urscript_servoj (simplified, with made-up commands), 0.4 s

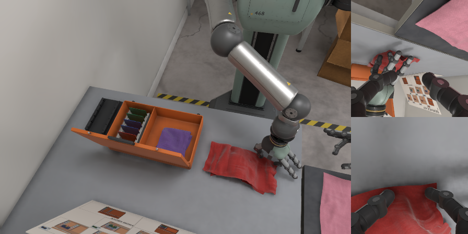R joints 92 -11 -112 54 -71 14 85, 582 88 19, 2 2 -100, 30 96 3, 40, tips 0 -29 145, 23 103 129, 0 28 147, -23 103 129. L joints 90 78 -106 102 -32 26 -29, 564 302 107, 36 -68 -64, 88 47 0, 33, tips 0 26 145, 23 -100 131, 0 -24 147, -23 -100 131. Torso joints 670. Base. Camera 1020 -73 896, -51 -23 -83, -29 95 -9
right: servoj([1.6011, -0.1923, -1.9515, 0.9483, -1.2374, 0.2361, 1.4798])
right: rq_move(174)
right: set_thumb([0.000, -0.029, 0.145])
right: set_index([0.023, 0.103, 0.129])
right: set_middle([0.000, 0.028, 0.147])
right: set_ring([-0.023, 0.103, 0.129])
left: servoj([1.5651, 1.3542, -1.8506, 1.7815, -0.5562, 0.4515, -0.5121])
left: rq_move(189)
left: set_thumb([0.000, 0.026, 0.145])
left: set_index([0.023, -0.100, 0.131])
left: set_middle([0.000, -0.024, 0.147])
left: set_ring([-0.023, -0.100, 0.131])
set_torso([0.670])
set_base([0.000, 0.000, 0.0000])

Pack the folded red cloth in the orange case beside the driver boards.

right: servoj([1.5963, -0.2041, -1.9566, 0.9284, -1.2347, 0.2421, 1.4722])
right: rq_move(216)
right: set_thumb([0.000, -0.019, 0.142])
right: set_index([0.023, 0.098, 0.132])
right: set_middle([0.000, 0.012, 0.142])
right: set_ring([-0.023, 0.099, 0.132])
left: servoj([1.5649, 1.3531, -1.8507, 1.7795, -0.5563, 0.4527, -0.5121])
left: rq_move(188)
left: set_index([0.023, -0.103, 0.128])
left: set_ring([-0.023, -0.103, 0.129])
set_base([0.000, 0.000, 0.0003])
